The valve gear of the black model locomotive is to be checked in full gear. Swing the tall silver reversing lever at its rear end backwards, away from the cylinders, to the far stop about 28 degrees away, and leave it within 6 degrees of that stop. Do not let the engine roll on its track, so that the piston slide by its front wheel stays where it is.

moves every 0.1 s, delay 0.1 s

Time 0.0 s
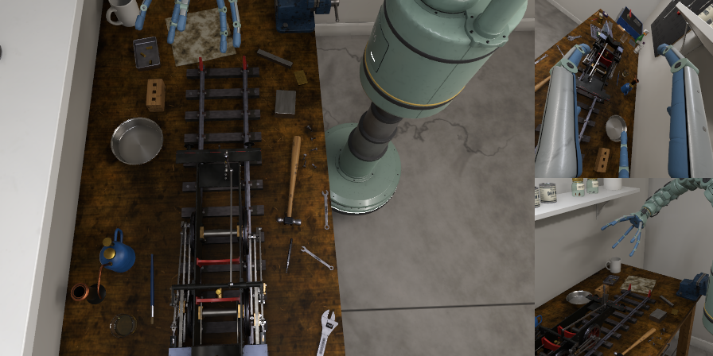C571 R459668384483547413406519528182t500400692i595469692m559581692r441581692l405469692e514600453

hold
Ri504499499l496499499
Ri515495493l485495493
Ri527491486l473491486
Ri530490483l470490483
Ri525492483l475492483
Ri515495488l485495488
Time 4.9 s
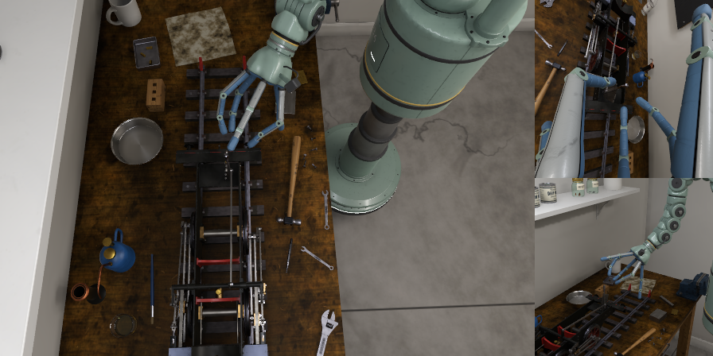C571 R482698344456564437418500558051t500466692i639455665m518524692r482524692l361455665e522597403

R497504496t500509501m498498501r502498501l499500499
R495507493t500508501i503499498m499499501r501499501
R492511489t500504500m498497500r502497500
R491515487t500502500m499498500r501498500
R490516485t500508497i497501503m495493498r505493498l504501504
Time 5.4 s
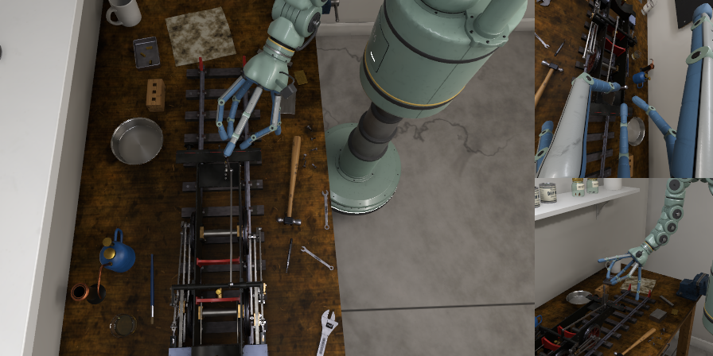C571 R480701341456564437418500558032t500478691i639455665m513518691r487518691l362455665e520599401

R489513486t500501500i499500500m500500501r500500501l499500500
R492510490t500505499i499500501m497496499r503496499l502501502
R496508494t500497502i503499497m502502501r498502501l498499498
hold
Ri503499497
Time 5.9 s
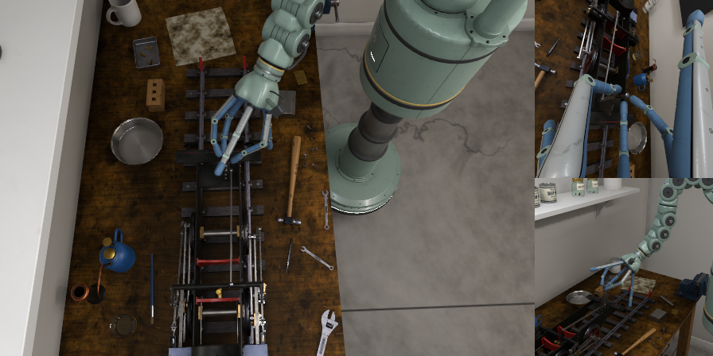C571 R476708335456564437418500558022t500483690i636456668m510514691r490514691l364456667e516606395

hold
R500500500
Rt500502500m499499500r501499500
Rt500505500m497496500r503496500
Rt500506500
Rt500505500m497496500r503496500
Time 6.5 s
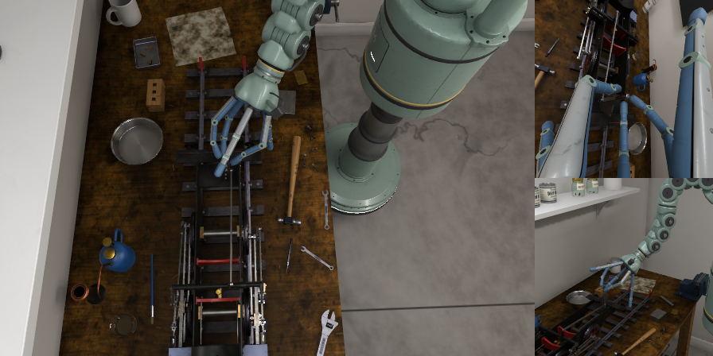C571 R476708335456564437418500558021t500484692i636456668m510514691r490514691l362455665e516606394

Rt500505500m497496500r503496500
Rt500505500m497496500r503496500
Rt500504500m497496500r503496500
Rt500503498i501500499m498498498r502497498l501500501
Rt500507497i498501501m496495497r504495497l506502505
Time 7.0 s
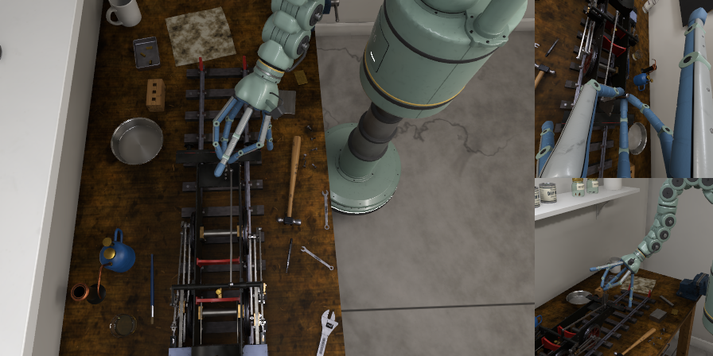C571 R476708335456564437418500558009t500490692i636456668m507509692r493509692l362455665e516606394

Rt500510495i493502506m495493496r505493496l509503508
Ri491503507r505493496l509503507
Rt500510496i493502505m494492496r506492496l509503507
Ri496501503l509503507
Ri501500500l509503507
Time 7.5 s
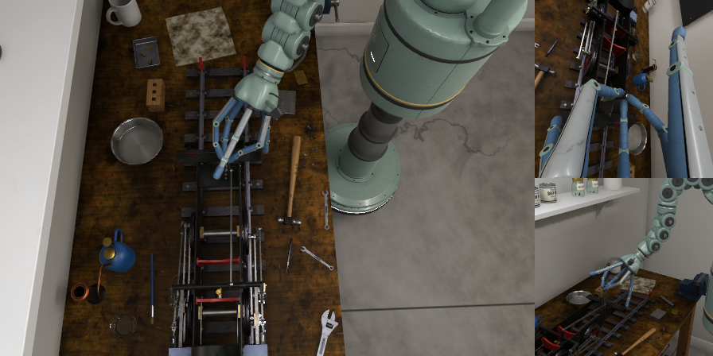C571 R475708335456564437418500558007t500492691i618462682m506508691r494509691l374459676e516606394

Ri502499498l510503506
Rl510503506
R500500501499501499500i496501502l509503505
R500500504498502498500i493502504l509503505
R500500508497504496500i492503505
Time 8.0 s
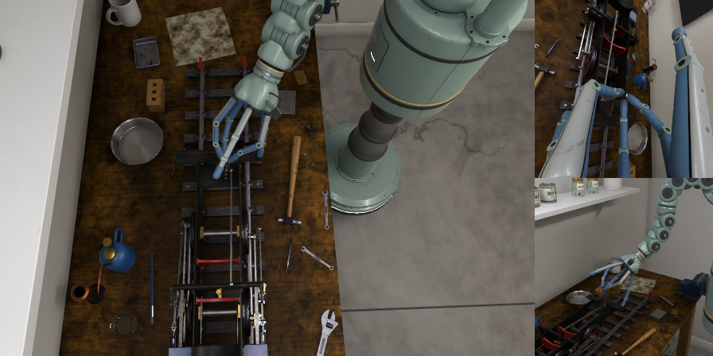C571 R475708335456564437419501558007t500492691i617462682m506508691r494509691l390464686e516606394

R500500510496505495500i493502504l505502502
R500500511496506494500
R500501511495507493500
R500502511495508492500i498501501l501500500
R500502511494508492500
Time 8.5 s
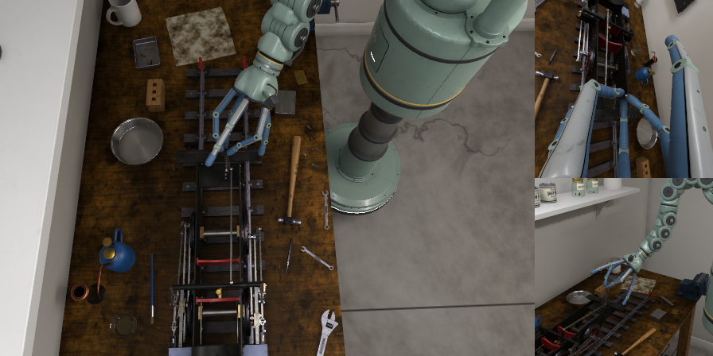C571 R475708340456564437426514566007t500492691i609465687m506508691r494508691l397466689e514607402

R500503511494509491500
R499503511493510491500i498501500r505493497
R499503510493510491500
R500503509494508491500i497501501m495493497
R500503506496506493500t500508496i497501501m497495498r504494497
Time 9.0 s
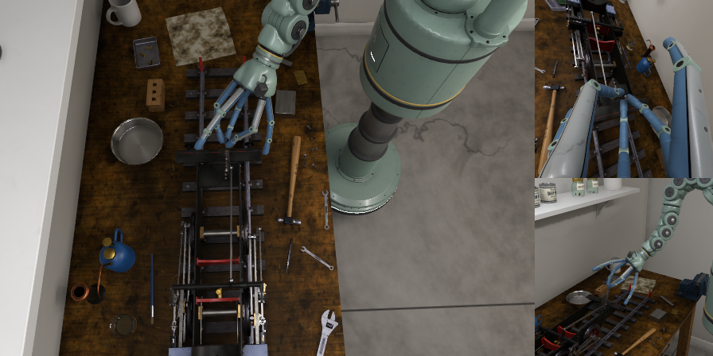C571 R475710345455564437442533575006t500492691i605466688m505507691r494509691l397467689e513611413

R500501503t500507497i498501501m497497498r504495498
R501500501i501500500l499500500
R501500500500500500500l498499499
Rt500506497
Rt500505498m497497499r503495498e502502505
Rt500502499m499499499r501498499
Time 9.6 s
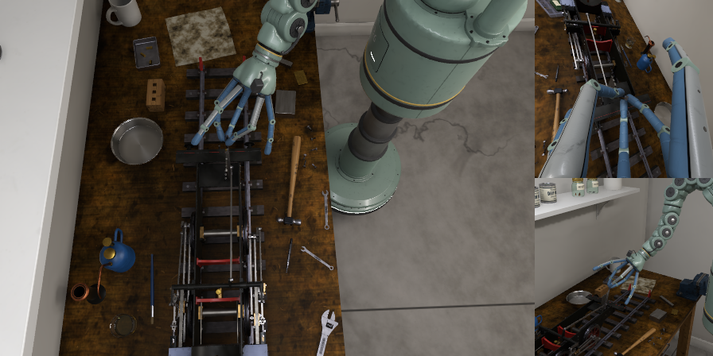C571 R475711346456564437447537576007t500492691i605466689m506508691r494509691l396466688e513612417

R501499501t500499500m500501500r500501500l501500501
R500498501t500499500m501501500
R500498501t500498500m501501500r499501500
R500498501t500498500m501502500r499502500
R500498501t500495500i502499499m503504500r498503500l498499499
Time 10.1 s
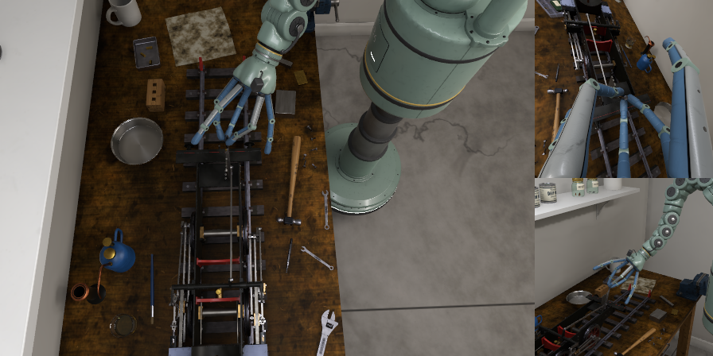C571 R475710347456564437446537576011t500490691i605466689m507509691r492510692l396466689e514612418

R502495504t500490500i517494490m506508500r494508500l482494490
R505492507t500485501i520494488m509512501r492511500l480494488
R508484512t500483501i519494487m510514501r490513500l481494487
R511477515t500483500i516495488m510514500r490514500l483495487
R511470517t500483500i513496490m510514500r490514500l487496490
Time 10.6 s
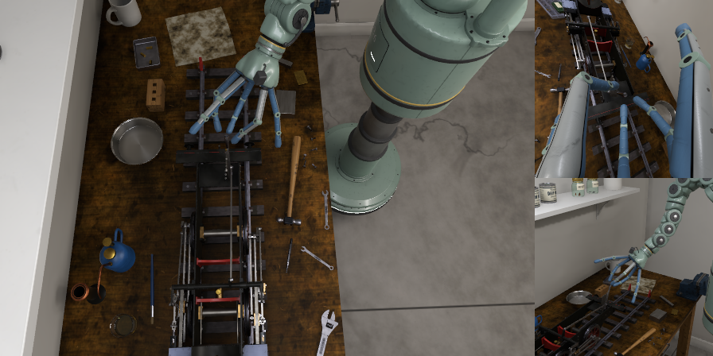C571 R477706350456564437447537576044t500472692i624460677m517523692r484523692l376460677e516608422

R511465516t500483500i508497493m510514500r490514500l492497493
R510464513t500484500m510514500r490514500l497499497
R507465511t500484500i501500499m510514500r490514500e524477525
R505473508t500484500i505498495m510514500r490514500
R503480505t500483500i505498495m510514500r490514500
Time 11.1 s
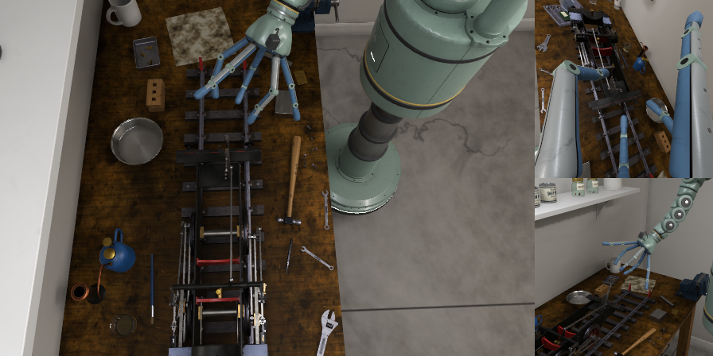C571 R483689357455564438447537576100t500444692i634456670m533545692r467545692l363455666e527594432

R502491502t500483500m510514500r490514500l499500500
R500496500t500484499m510514499r490514499
Rt500484499m510514499r490514499
Rt500488501i504499496m510514500r490513500
Rt500488501m509512500r491512500
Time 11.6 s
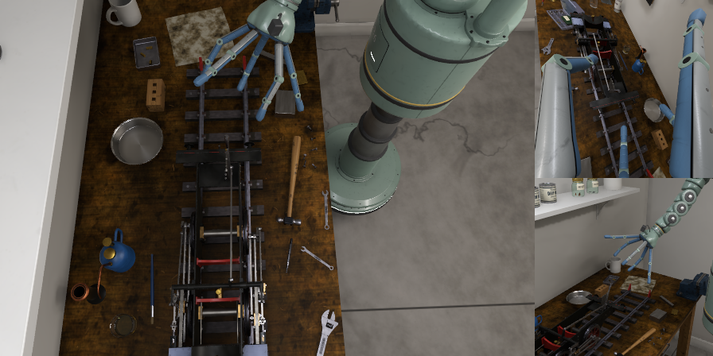C571 R483684359456564437447537576157t500415691i636456668m550569691r450569691l362455665e531591436

hold
Rt500493499
hold
hold
hold
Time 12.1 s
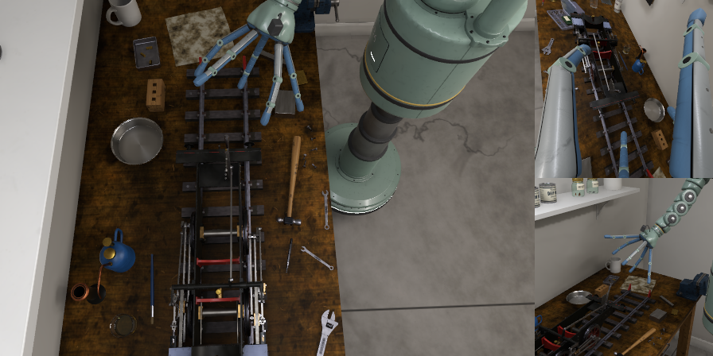C571 R483684359456564437447537576182t500400691i636456668m559581691r441581691l362455666e531591436

hold
hold
hold
hold
hold
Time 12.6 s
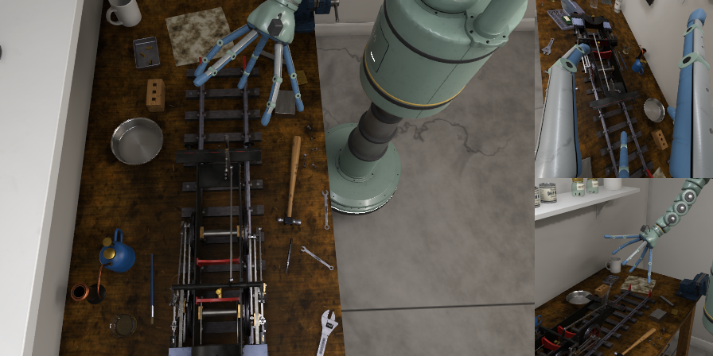C571 R483684359456564437447537576182t500400691i636456668m559581691r441581691l362455666e531591436

hold
hold
hold
hold
hold
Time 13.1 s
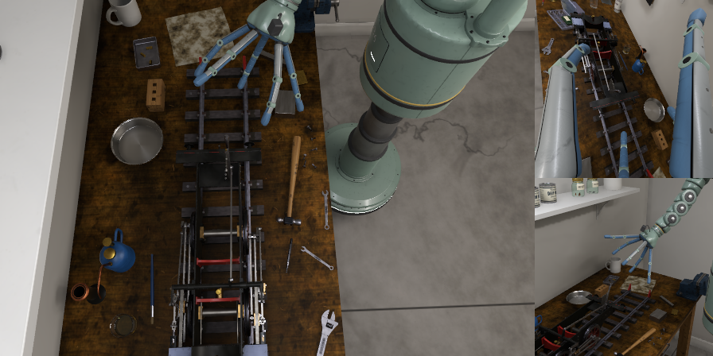C571 R483684359456564437447537576182t500400691i636456668m559581691r441581691l362455666e531591436

done
